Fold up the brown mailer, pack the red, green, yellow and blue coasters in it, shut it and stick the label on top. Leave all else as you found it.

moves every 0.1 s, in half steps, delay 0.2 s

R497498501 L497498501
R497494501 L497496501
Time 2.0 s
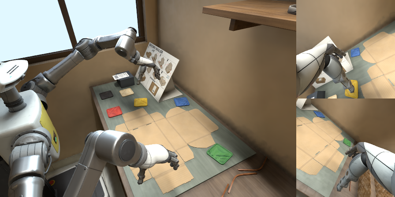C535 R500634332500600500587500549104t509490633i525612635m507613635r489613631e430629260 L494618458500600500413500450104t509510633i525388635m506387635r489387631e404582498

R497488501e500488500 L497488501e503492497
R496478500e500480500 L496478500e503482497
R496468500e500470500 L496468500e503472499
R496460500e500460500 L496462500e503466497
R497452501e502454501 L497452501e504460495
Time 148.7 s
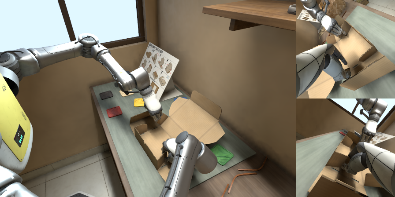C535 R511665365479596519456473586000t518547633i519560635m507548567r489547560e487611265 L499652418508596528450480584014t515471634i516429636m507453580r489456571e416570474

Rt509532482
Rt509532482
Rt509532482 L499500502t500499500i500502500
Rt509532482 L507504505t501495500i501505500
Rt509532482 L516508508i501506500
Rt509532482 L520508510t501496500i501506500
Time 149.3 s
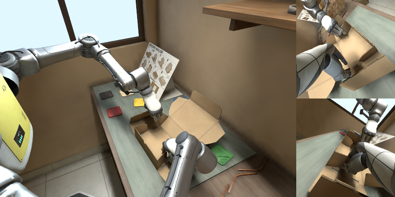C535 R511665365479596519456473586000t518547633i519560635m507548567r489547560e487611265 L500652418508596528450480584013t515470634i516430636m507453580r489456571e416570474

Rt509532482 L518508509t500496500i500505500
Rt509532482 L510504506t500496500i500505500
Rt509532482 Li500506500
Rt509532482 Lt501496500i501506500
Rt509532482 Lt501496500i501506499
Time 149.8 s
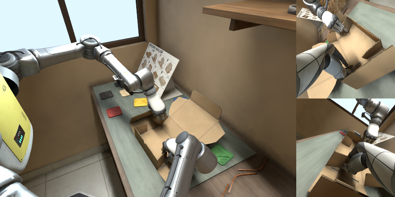C535 R511665365479596519456473586000t518547633i519560635m507548567r489547560e487611265 L504654420508596528450480584001t516463634i517438636m507453580r489456571e418572472

Rt509532482 L498500499t501496500
Rt509532482 L496502499t500495499i501506498
Rt509532482 L489506496t502482493i504519492m500500497r500500498
Rt509532482 L482512491t503471486i506530485r500500497
Rt510532482 L478514490t504467483i507533481m500500496r500500497
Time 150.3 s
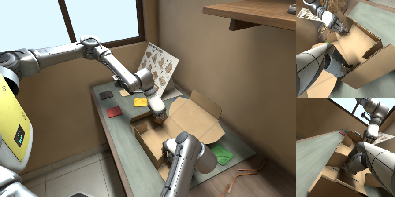C535 R511665365479596519456473586000t518547633i519560635m507548567r489547560e487611265 L504654419509596528450480584000t517460635i518444635m507453580r489456571e418572472

Rt510532482 L478516491t504467484i507532482m500500497r500500497e500504500
Rt510532482 L478518491t504467484m500500497r500500497e500504500
Rt510532482 L480518490t504467484m500500497r500500497e501514498
Rt510532482 L480522490t504467484m500500497r500500497
Rt510532482 L482522491t504467484m500500497r500499497
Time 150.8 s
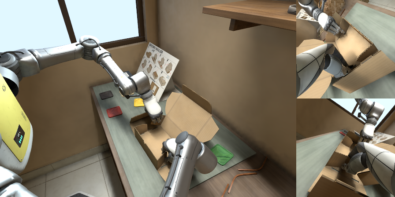C535 R511665365479596519456473586000t518547633i519560635m507548567r489547560e487611265 L499657417509596528449480584000t517459634i518446635m507452574r489456566e417573473

Rt510532482 L481526493t504467483m500500497r500499497
Rt510532482 L485526494t504467483m500500497r500499497
Rt510532482 L487526495t504467483m500500497r500499498
Rt510532482 L487526495t504467484m500499498
Rt510532482 L491520496t504467484r500498499
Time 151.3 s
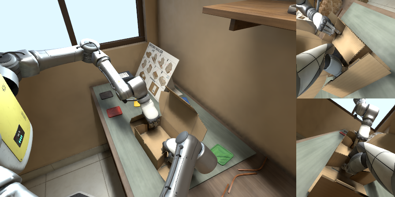C535 R511665365479596519456473586000t518547633i519560635m507548567r489547560e487611265 L496662415509596528449481584000t517459634i518446635m507452570r489455562e416577473

Rt510532482 Lt504467484m500499499
Rt510532482 Lt504467483
Rt510532482 Lt504467483
R494506500t510532482 Lt504467484
R494498498t510532482 Lt504467484
R496488494501500498500t510532482 Lt504467484
R502488488504500495500t510533482 Lt504467484
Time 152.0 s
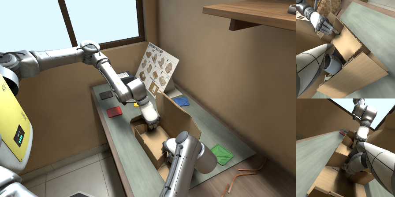C535 R511665365479596519456473586000t518547633i519560636m507548567r489547560e487611265 L495664414509596528449481584000t517459634i518446635m507451568r489453560e415579473

R512492481504502495500t510533482 Lt504467484
R516496476503502497500t510532482 Lt504467484
R516500476501500496500t511532482 Lt504467484
R512512485t510532482i506470484 Lt504467484
R508520497t510532482 Lt504467484
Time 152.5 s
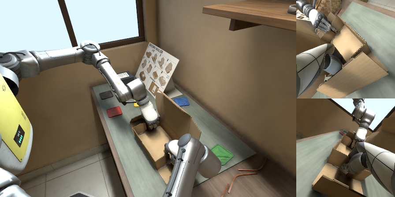C535 R514663361482596521455473585000t518548633i518560635m507548567r489547560e487609261 L495664414509596528449481584000t517459634i518446635m507451568r489453560e415579473

R501516503t510531482 Lt504467484
R502514501t510531482 Lt504467483
Rt510531482 Lt504467483
Rt503529485i507467482 Lt504467483
Rt503529485 Lt504467483
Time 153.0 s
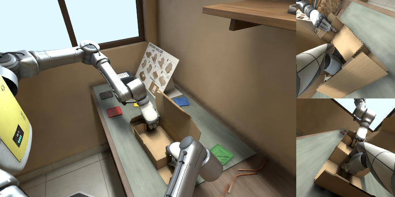C535 R515664360484596522454473585000t518548633i517560635m507548567r489547559e486610261 L495664414510596528449481584000t517459634i518446635m507451568r489453560e415579473

Rt503529485 Lt503474489i505524488
Rt504530484 L496506500t501491497i502508497
Rt504530484 Lt500501500i500499500
Rt504530484 L496504500
Rt504530484 L497500501t500501500
Rt504530484 Li500500499
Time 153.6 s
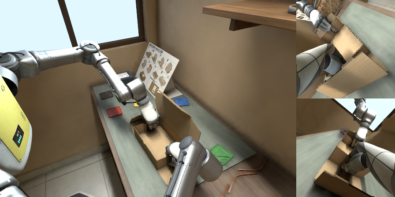C535 R515664360485596523454473585000t518548633i517560635m507548567r489547559e486610260 L495664414509596528449481584000t517460634i518444635m507451568r489453560e415579473

Rt504530484 L500492500t500503499i500498499
Rt504530484 L500478500t499507500i499492499m500501503r500501503
Rt504530484 L500460500t498510500i498486499m500501505r500503506
Rt504530484 L498450499t499507501i499489501m500501508r500503507
Rt504530484 L497444501i499494501m500500505r500502507
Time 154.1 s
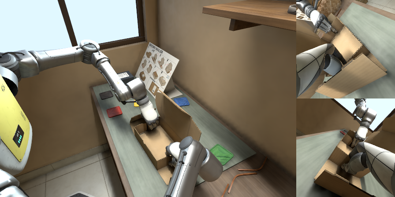C535 R516664360485596523454473585000t518548633i517560635m507548567r489547559e486610260 L495662414509596528450480584001t516463633i518441634m507451568r489453561e415578473

Rt504530484 L500442500t500501500m499499504
Rt504530484 L498440499m499500502r500500503
Rt504530484 L494438500t500499500i500501500m500500502e498454506
Rt504530484 L490436505t500498500m500500502r500500501e491448507
Rt504530484 L480434512m500500502
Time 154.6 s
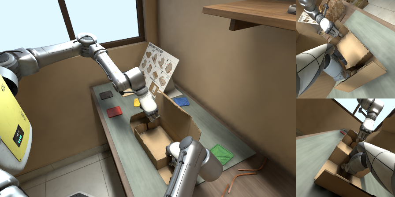C535 R515664360484596522454473585000t518548633i517560635m507548567r489547559e486610260 L494648414509596528450480584013t515470634i516429635m507452576r489457570e414569475

Rt504530484 L476436519m500500502
Rt504530484 L482460513m500500502
Rt504530484 Lm500500502
Rt504530484
Rt504530484
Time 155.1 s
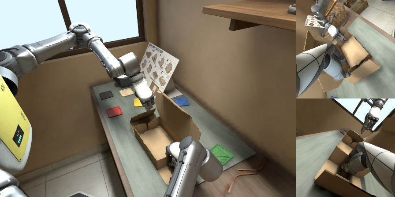C535 R515664360485596522454473585000t518548633i517560635m507548567r489547559e486610261 L490632417509596528450481584011t515468634i517430635m507453579r489456571e409557479

Rt504530484
Rt504530484
Rt504530484
Rt504530484 L502500501
Rt504530484
Rt504530484
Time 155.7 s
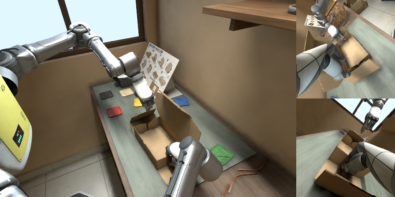C535 R516664360484596522454473585000t518548633i517560635m507548567r489547559e486610260 L490632417509596528450480584011t515468634i517430635m507453580r489456571e409557479

Rt504530484
Rt504530484
Rt504530484 Lt500501501i500498501m500500501
Rt504530484 Lt498510502i500488503m499499510
Rt504530484 Lt496524502i502475502m498491533
Rt504530484 Lt495532500i506467500m497462550
Rt504530484 Lt495530497i506472497m498440542
Rt504530484 Lt497520497i507482497m502453521
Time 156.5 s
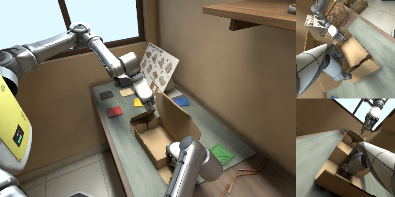C535 R516664360484596522454473585000t518548633i517560635m507548567r489547559e486610261 L490632417509596528450480584037t513484636i518412638m506450603r489456571e409557478

Rt504530484 Lm503472503
Rt504530484 Lm502487499
Rt504530484 Lm501492500
Rt504530484
Rt504530484 L493502506494500500500t501494501i500501500m500507500
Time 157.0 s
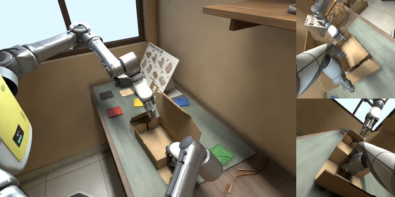C535 R516664360484596522454473585000t518548633i517560635m507548567r489547559e486610261 L490632417509596528450480584104t509510633i525390635m506390635r489456571e409557478

Rt504530484 L486502514480502497500t501491501i500505500m500511500
Rt504530484 L481502521470504495500t502489501i500508500m500511500
Rt504530484 L478504524465504495500t502489500i500505499m500510500
Rt504530484 L478506524465502495500t502490500m500510500
Rt504530484 L478506524465502495500t502491500i500504499m500511500
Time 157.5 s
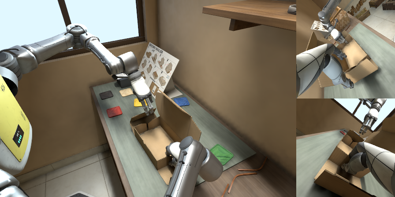C535 R516664360484596522454473585000t518548633i517560635m507548567r489547559e486610261 L487633419511599513451495587085t510499634i525398637m507399635r489456571e403559483

Rt504530484 L481506523466502493500t502491500i500507499m500511500
Rt504530484 L481506523468502494500t502490500i501510500m500511500
Rt504530484 L480506520467504496500t502491500i501510500m500505500
Rt504530484 L481510521468504494500t500498500i500511500m500505500
Rt504530484 L485516516471502493500t500498500i500510500
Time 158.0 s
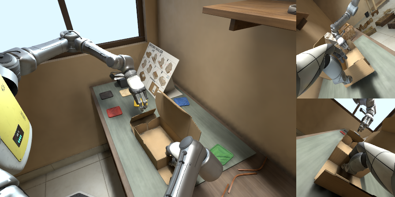C535 R516664360484596522454473585000t518548633i517560635m507548567r489547559e486610261 L482634424517597482453524585056t513484634i526408636m507416635r489457571e388568489

Rt504530484 L489522513477502493500t500498500i500505500
Rt504530484 L492528510479502494500t500498500i500501500m500502500e480558497
Rt504530484e505500508 L495532509481500493500t501487498i499506499m500507498r500500498e484556492
Rt504530484 L495534509484500492500t500499500i500501500m500500499r500500501e484558492
Rt504530484 L495534507484500492500t500501500m500498500r500500501e485560488
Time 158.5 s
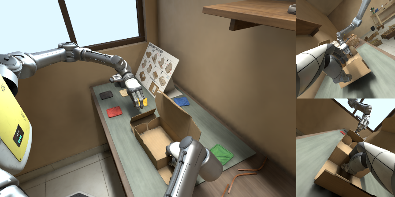C535 R516664360484596522454473585000t518548633i517560635m507548567r489547559e486610260 L479639427523589460457546578045t513480634i526418636m507420635r489456571e379583490

Rt504530484 L495536507482500491500e489562485
Rt504530484 L497536507482500491500
Rt504530484 L498528506488500493500
Rt504530484
Rt504530484 L500502500498500499500
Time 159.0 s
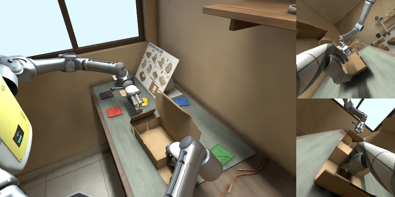C535 R516664360484596522454473585000t518548633i517560635m507548567r489547559e486609260 L478648429530579447462561570044t514479634i526419636m507419635r489456572e374598487

Rt504530484
Rt504530484
Rt504530484 L505510493494500498500
Rt504530484 L513532483486500492500e507572466
Rt504530484 L518540475482500491500e512586457
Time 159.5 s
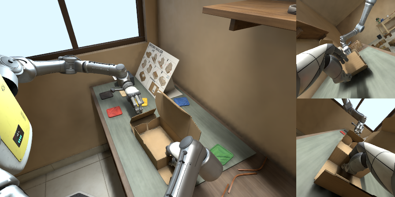C535 R516664360484596522454473585000t518548633i517560635m507548567r489547559e486609260 L478649429530578445463563568044t514479634i526419636m507419635r489456572e374602486

Rt504530484 L519528467488500493500
Rt504530484 L521506463499500497500
Rt504530484 L517488466507500503500
Rt504530484 L516480470512500507500
Rt504530484 L515480472514500508500
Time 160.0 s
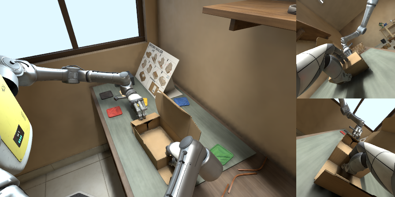C535 R516664360484596522454473585000t518548633i517560635m507548567r489547559e486610260 L483654421534571439466570563044t514479634i526419636m507419635r489456572e377615479

Rt504530484 L517484468518500509500
Rt504530484 L517488466520500510500e544440513
Rt504530484 L520494465521500512500t500499500e550438509
Rt504530484 L520504465521500512500e553444501
Rt504530484 L515506472516500508500
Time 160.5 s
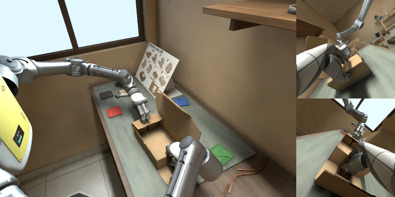C535 R516664360484596522454473585000t518548633i517560635m507548567r489547559e486609260 L487651413527583450461556573045t514480634i526419636m507419635r489456572e385604483

Rt504530484 L506504485
Rt504530484 Lt500498500
Rt504530484 L500500500
Rt504530484
Rt504530484 Lt500498500
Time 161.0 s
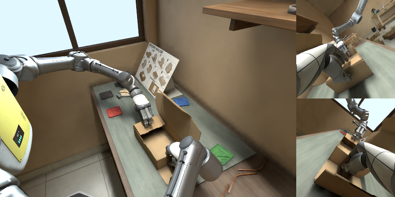C535 R516664360484596522454473585000t518548633i517560635m507548567r489547559e486609260 L489652409522588458458548577044t514480634i526419636m507419635r489456572e393595483

Rt504530484 L501500498
Rt504530484 L501500496
Rt504530484 Lt500498500
Rt504530484
Rt504530484
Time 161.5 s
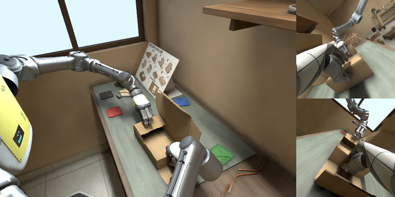C535 R516664360484596522454473585000t518548633i517560635m507548567r489547559e486609260 L489652409523588458458548577044t514480634i526419636m507419635r489456572e393595483

Rt504530484
Rt504530484 L501502498502500501500i500502500m500501500
Rt504530484 L501506496507500503500t500499500i500506500m500504500
Rt504530484 L501508496514500508500
Rt504530484 L501512496518500509500i500506500m500504500
Rt504530484 L501514498520500510500i500501500m500504500
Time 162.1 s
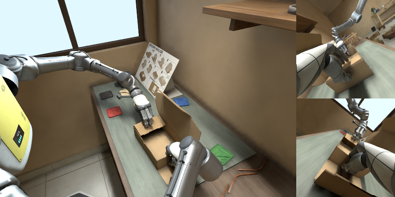C535 R516664360484596522454473585000t518548633i517560635m507548567r489547559e486609260 L489653409522589460458546578042t514479634i526421636m507421635r489456572e394594483

Rt504530484 L500514500519500512500i500499500m500504500
Rt504530484 L499514502517500511500m500504500
Rt504530484 L499512502516500508500t500498500i500501500m500499500
Rt504530484 L497512503515500506500t501492499i499505499m500503499r500500499e524468492
Rt504530484 L497510503511500504500t501492499r500500498e523474491
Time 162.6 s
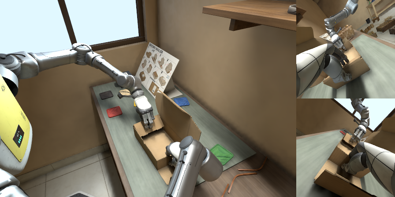C535 R516664360484596522454473585000t518548633i517560635m507548567r489547559e486609260 L489656409513596475454528584038t514479634i526424636m507425635r489456572e401583482

Rt504530484 L499508504509500505500t500493499i499506499m500504499r500500497e518482492
Rt504530484 L499504502509500505500t500496499m500504499e515484493
Rt504530484 L499502502509500504500t500497499i500505499
Rt504530484 Lt500497499i500505499m500504499r500500499
Rt504530484 Lt500497499i500505499m500504499
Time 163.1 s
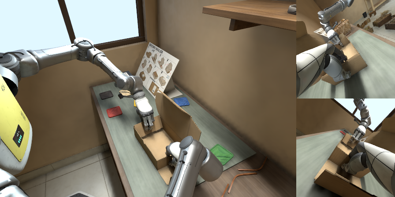C535 R516664360484596522454473585000t518548633i517560635m507548567r489547559e486609260 L489659410508599485453517587026t515470633i525428635m507428635r489456569e406577480

Rt504530484 L499500502t500496499i499506499m500504499r500499498
Rt504530484 Lt500495499i499506499m500504499
Rt504530484 Lt500495500i499506499m500505499
Rt504530484 Lt500494499i499507498m500505499r500500499
Rt504530484 Lt500493498i499508498m499506498
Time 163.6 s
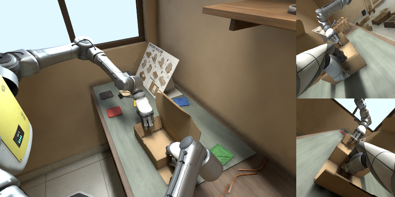C535 R516664360484596522454473585000t518548633i517560635m507548567r489547560e486609260 L488659410507599487453515587019t516466632i525431635m507430634r489456567e407575479

Rt504530484 Lt500491498i499509498m499507498r500500499
Rt504530484 Lt500490498i499509498m499508498
Rt504530484 Lt500489497i499510497r500500499
Rt504530484 Lt500487496i499511497m500509497
Rt504530484 Lt500485495i499512496m500510496r500499499
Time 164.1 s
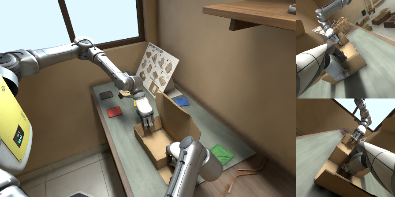C535 R516664360484596522454473585000t518548633i517560635m507548567r489547560e486609260 L488659410507599487453515587016t516464633i525432635m506432635r489456566e407575479

Rt504530484 Lt500484495m500510496
Rt504530484 Lt501483494i498512496m499511495r500499499
Rt504530484 Lt501482494i498513496r500500499
Rt504530484 L499500502494500498500t501481493i498514496m499512495r500500498
Rt504530484 L497502501486498492500t501483494i498513496m500511496r500499498
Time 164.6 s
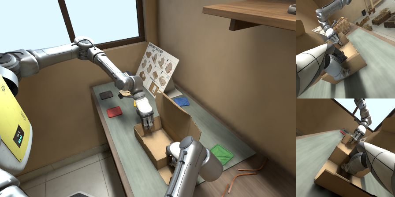C535 R516664360484596522454473585000t518548633i517560635m507548567r489547559e486609260 L488659410507599487453515587014t516463633i526433635m507434635r489455564e407575479

Rt504530484 L497504503478498490500t500486496i498511497m500509497r500499498
Rt504530484 L497504503476500489500t500489497i498509497m500508497r500499498
Rt504530484 L498508499482502491500t500491497i498508497m499507496
Rt504530484 L499512497491500495500t499492498
Rt504530484 L500518496t499493498m499507496
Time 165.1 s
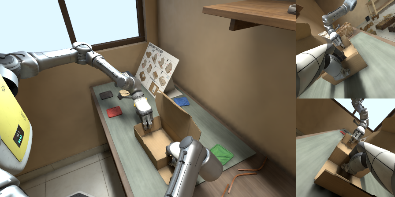C535 R516664360484596522454473585000t518548633i517560635m507548567r489547559e486609260 L488659410514596475454529584013t516463633i526434636m507434636r489454561e401584482

Rt504530484 L502522494t499494499m500507497
Rt504530484 L501524496t500493499i499507498m500506498
Rt504530484 L501528496t500493499
Rt504530484 L500530496t500493498
Rt504530484 Lt500493498
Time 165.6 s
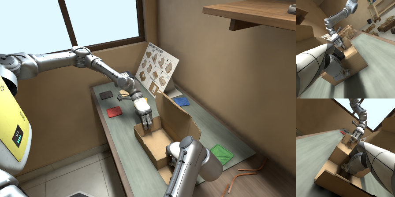C535 R516664360484596522454473585000t518548633i517560635m507548567r489547559e487609261 L488660410517594472455533583014t516464633i525434635m507434635r489453560e399588482

Rt504530484 Lt500493498
Rt504530484 Lt500493498
Rt503529485 Lt500492498
Rt503526487i506471485 L500530496502502507500t501486496i499509497m499508497
R500510500t502523489i505474487 L501532496506502511500t501484495i498510496m499509496
Rt502522490i505476488 L501532496508500512500t501484495
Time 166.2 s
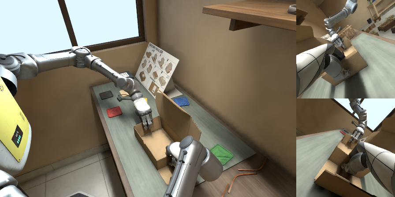C535 R516664360484596522454473585000t518548633i517560635m507548567r489547559e487610261 L489660410518594472455533583014t516465632i525435635m507435635r489453560e399588482

R500508500t502521491i504477490 L501532496510500512500t501484495i498509497e531484486
Rt502520491 L501532498508500512500t501484495e528486487
Rt502520491i504478490 L499532497506500511500t501485496
Rt502519492i503478490 L499530497505500510500t501485496m500505498
Rt502518492 L499530497503500510500t501485496
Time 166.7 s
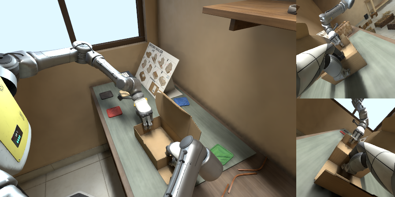C535 R516664360484596522454473585000t518548633i519561636m507548567r489547560e487609261 L489660410513597481454523586008t516463632i525439634m506439633r489453558e404581481

Rt502518492i504479491 Lt501486495
Rt502519492 Lt501486495
Rt502519492 Lt501486495
Rt502518492 Lt501486496
Rt502518492 Lt501486496
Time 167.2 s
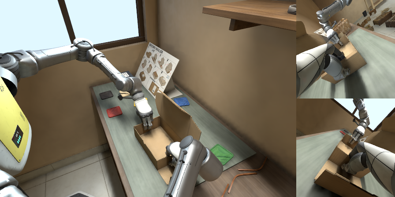C535 R516664360484596522454473585000t518547633i517560635m507548567r489547560e487610261 L489661411512598485454518587006t517462632i524440634m507440633r489453559e406578480

Rt502518492 Lt501485495
Rt502518492 L499520497496498511500t502475490i499510496m499509496
Rt502518492 L501508498494498515500t502474489i498511495m499509495
Rt502518492 L501502498492500514500t503472488i498513495m499512494
Rt502518492i504480491 L501498498t503471488i498514495
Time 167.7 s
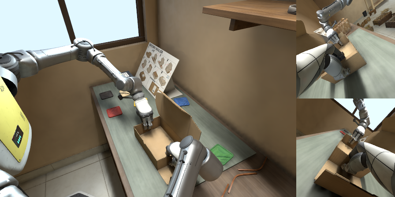C535 R516664360484596522454473585000t518547633i518560635m507548567r489547560e487610261 L488660411509598485453518587004t517461632i525441634m506441633r489453559e406577480

Rt502518492 L501498498t503471487m500512494
Rt502518492i501479491 L500498496t503471487
Rt503517493i495478490 Lt503471487
Lt503471487
L499502497t503471487
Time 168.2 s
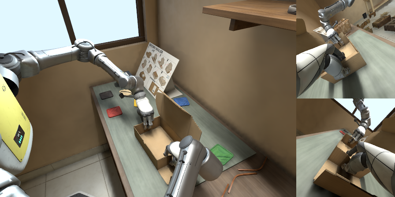C535 R516664360485596523455473585000t518548633i528560636m507548567r489547559e487610260 L488660411505598483453518586003t517461632i526441634m507441634r489453560e406578480

Rt504518492i503479491 L499504497t503471487
Lt503471486i496514493
Lt503471486
Lt503471486
Lt503471487
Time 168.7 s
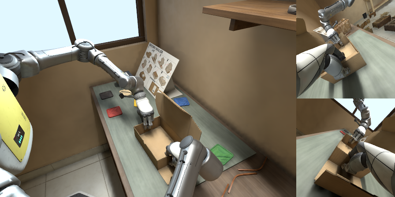C535 R516664360484596522454473585000t518548633i521561636m507548567r489547560e487609260 L489660411505598483453518586003t517461633i525441634m507441634r489453560e406578480

Rt505517492i500478490 Lt503472488i498514494
Rt505517492 L499508497t502479492i499510496m499508496
Rt505517492 L499514497t502484494i500508497m499506497
Rt506517493 L499520497t501488496i500506498m500504498
Rt506517493i498478490 L499528497t501490497i499504498m500503498
Rt506518493 L499532497t500492498i499503499m500502499
Rt507518493 L499534497t500493498i499502499m500501499
